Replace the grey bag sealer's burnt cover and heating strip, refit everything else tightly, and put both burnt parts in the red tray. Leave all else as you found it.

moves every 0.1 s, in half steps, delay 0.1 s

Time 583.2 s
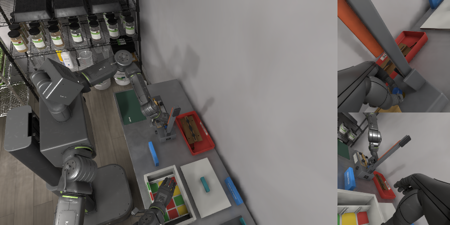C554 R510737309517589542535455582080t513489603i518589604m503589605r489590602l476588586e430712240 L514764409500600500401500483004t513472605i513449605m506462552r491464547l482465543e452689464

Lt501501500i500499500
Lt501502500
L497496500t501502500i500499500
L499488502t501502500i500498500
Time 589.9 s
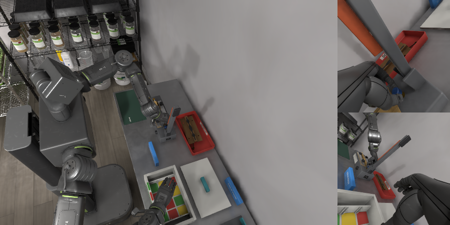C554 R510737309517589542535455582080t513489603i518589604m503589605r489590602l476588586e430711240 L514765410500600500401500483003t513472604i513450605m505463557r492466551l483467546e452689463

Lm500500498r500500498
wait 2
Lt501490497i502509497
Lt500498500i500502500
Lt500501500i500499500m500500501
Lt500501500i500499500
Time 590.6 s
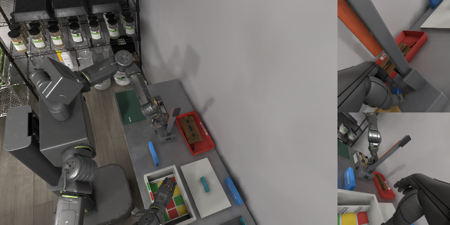C554 R510737309517589542535455582080t513489603i518589604m503589605r489590602l476588586e430711240 L514764410500600500401500483004t513472605i513449605m506463554r492467549l482467544e452689463

Lt500502499i500498499
Lt500502500i500498500
Lt500503500i499497500
Lt501503500i500498500r500500501l500500501
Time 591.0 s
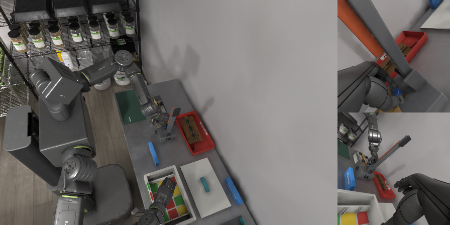C554 R510737309517589542535455582080t513489603i518589604m503589605r489590602l476588586e430711240 L514764409500600500401500483008t512475604i513446605m506463555r492467549l482467544e452689464

Lt500503500m500499503r500500503l500500502
Li500499500m500500504l500501503
L499494502m500500503l500500504
L496466505i500499500m500500502r500500502
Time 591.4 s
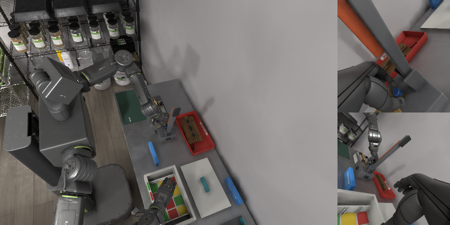C554 R510737309517589542535455582080t513489603i518589604m503589605r489590602l476588586e430711240 L514764410500600500401500483012t513478604i513444605m506463558r492467551l482468547e452689464

L493436515t500502500i500498500m500500502l500500502
L479434550500504500500r500500502e454456539
L465456588500506500500m500500502l500500501e426464563
L453484620500508500500r500500502e402482579
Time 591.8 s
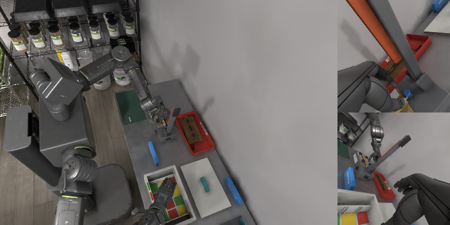C554 R510737309517589542535455582080t513489603i518589604m503589605r489590602l476588586e430711240 L513755414500600500401500484015t512480604i513442605m506463560r492467554l482468549e449684466

L449502635500508500500m500500502e390496580
L447510636500508500500e385504573
L446514635499508502500e387514562
L447514633500508500500e383526555
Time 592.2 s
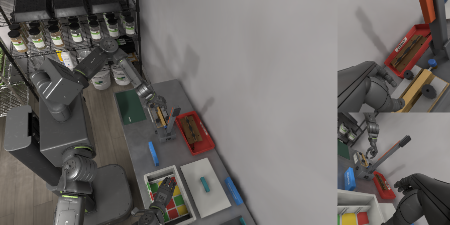C554 R510737310517589542535455582080t513489603i518589604m503589605r489590602l476588586e430712240 L505755436500600500401500489015t512480604i513442605m506463562r492467555l482467550e431682479

L446514635502508501500e383528545
L447514636502508501500e389534535
L447512636502508501500e391530526
L447514636500508500500
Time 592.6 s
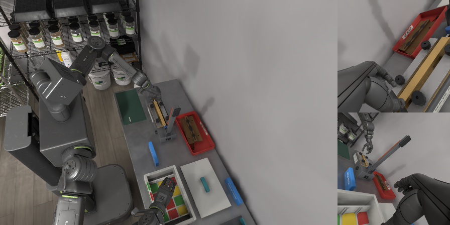C554 R510737310517589542535455582080t513489603i518589604m503589605r489590602l476588586e430712240 L496758458500600500400500494015t512480604i513442605m506463562r492467555l482467550e411687488

L450518630500508500500
L458542608500508500500
L468566581503508500500
L481580547503506500500
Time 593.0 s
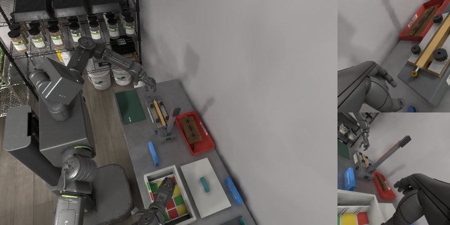C554 R510737310517589542535455582080t513489603i518589604m503589605r489590602l476588586e430712240 L488762479500600499400500499015t512480604i513442605m506463562r492467555l482467550e397691490

L490574521
L496548505
hold
hold
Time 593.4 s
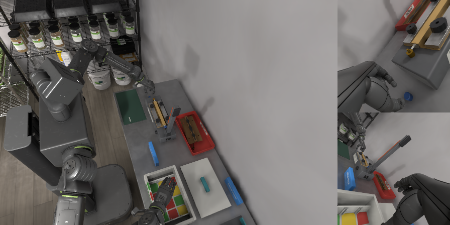C554 R510737310517589541535455582080t513489603i518589604m503589605r489590602l476588586e430712240 L487774483500600500400500501015t512480604i513442605m506463562r492467555l482467550e398694490

hold
hold
hold
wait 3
L500498500
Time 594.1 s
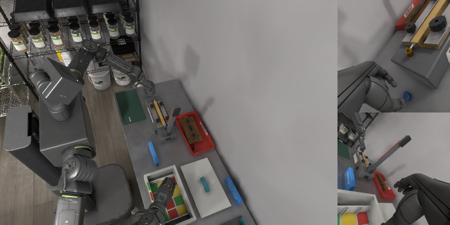C554 R510737310517589541535455582080t513489603i518589604m503589605r489590602l476588586e430712239 L487774483500600500400500501015t512480604i513442605m506463562r492467555l482467550e398695490

hold
hold
L498500499
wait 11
L495516496
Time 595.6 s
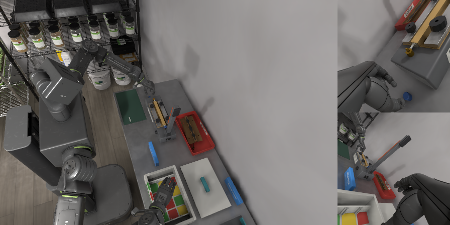C554 R510737310517589541535455582080t513489603i518589604m503589605r489590602l476588586e430712240 L487774483500600500400500501015t512480604i513442605m506463562r492467555l482467550e398695490

L492534491
L492546491
L494542495
L497526497
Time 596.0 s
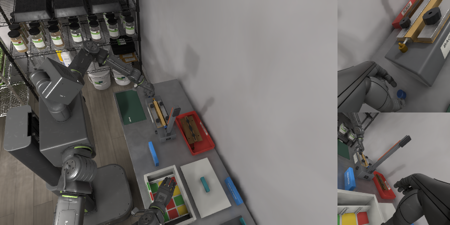C554 R510737310517589541535455582080t513489603i518589604m503589605r489590602l476588586e430712240 L486780482500600500400500501015t512480604i513442605m506463562r492467555l482467550e399696490

hold
L498502499
Lt500497500i500501500
Lt500495500i500504500
hold
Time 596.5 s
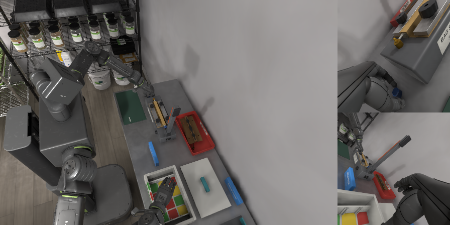C554 R510737310517589541535455582080t513489603i518589604m503589605r489590602l476588586e430712240 L486782482500600500400500501015t512480604i513442605m506463562r492467555l482467550e401697490

Lt500495500i500504500
Lt500496500i500504500
Lt500495500i500504500
Lt500495500i500504500
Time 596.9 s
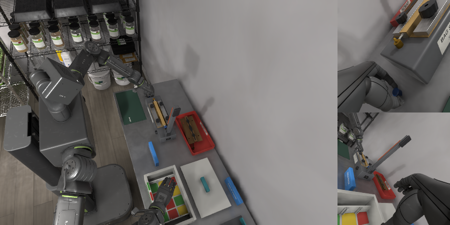C554 R510737310517589541535455582080t513489603i518589604m503589605r489590602l476588586e430712239 L486782482500600500400500501008t513475605i513446605m506463562r492467555l482467550e401697490

Lt500494500i500504500
Lt501495498i501503499
Lt501491497i501508497m500500498r500499498l500500499
Lt501488495i502511495m500500497r500500497l501500498
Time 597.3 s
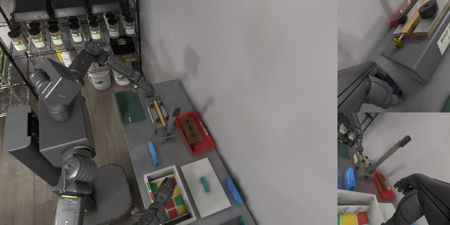C554 R510737310517589541535455582080t513489603i518589604m503589605r489590602l476588586e430712240 L486782482500600500400500501005t512473605i513448606m506463562r492467555l482467550e401697490

Lt501489496i502511496
Lt501488496m500500497r500500498l501499498
Lr500500498l501500498
Lm500500497r500500498l500500498
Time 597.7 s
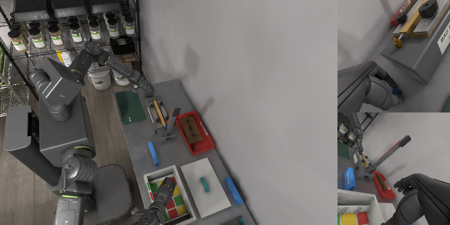C554 R510737310517589541535455582080t513489603i518589604m503589605r489590602l476588586e430712239 L486782482500600500400500501003t513472604i514449605m506463559r492467552l483467548e401697490

hold
Li501511497m500500497r500500498l500500498
hold
hold
Lm500500498r499499499l500499499
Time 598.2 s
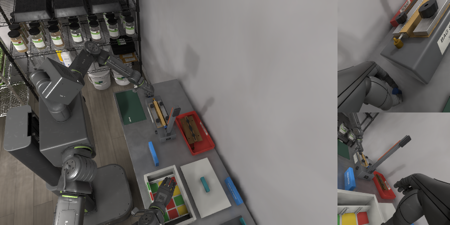C554 R510737310517589541535455582080t513489603i518589604m503589605r489590602l476588586e430712239 L486782482500600500400500501003t513472604i513449605m506463555r492467549l482467545e401697490

hold
L497476500
L498444499
L507412485i502511496m500499500r500499499l500499499
L515398463
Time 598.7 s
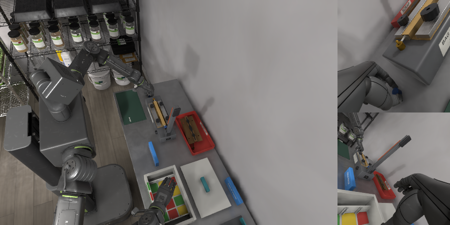C554 R510737310517589541535455582080t513489603i518589604m503589605r489590602l476588586e430712239 L486779482500600500400500500003t513472604i513449605m506463553r491466548l482466544e399696490

L529402438
L538416422
L539444423
L530476436r500499499
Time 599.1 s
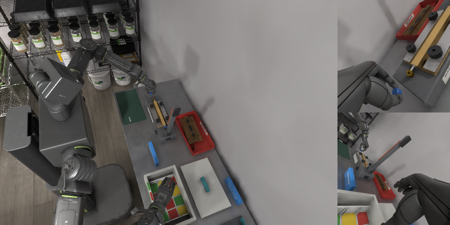C554 R510737310517589541535455582080t513489603i518589604m503589605r489590602l476588586e430712239 L490763474500600500400500501004t513472604i513450605m506462553r492465548l482465543e399693490

L519496459
hold
hold
hold
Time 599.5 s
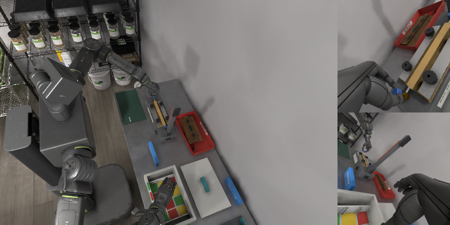C554 R510737310517589541535455582080t513489603i518589604m503589605r489590602l476588586e430712240 L495760465500600500400500501004t513472604i513450605m506462553r492464547l482465543e404692489

hold
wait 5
L497508497
L497516497
L497520497
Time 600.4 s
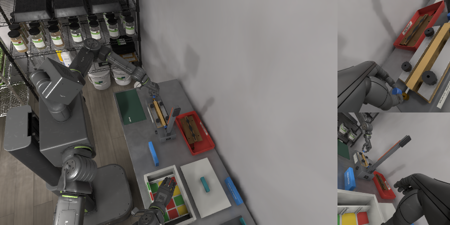C554 R510737310517589541535455582080t513489603i518589604m503589605r489590602l476588586e430712240 L495760465500600500400500501004t513472604i513450605m506462553r492464547l482465543e404692489

L498520499
L497514500500502500500
hold
L497500500
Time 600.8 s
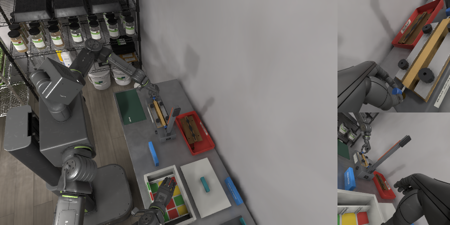C554 R510737310517589541535455582080t513489603i518589604m503589605r489590602l476588586e430712240 L495764465500600500400500501004t513472604i513450605m506462553r492464547l482465543e405693489

hold
hold
Lt501490497i501510496
Lt501495499i501505499
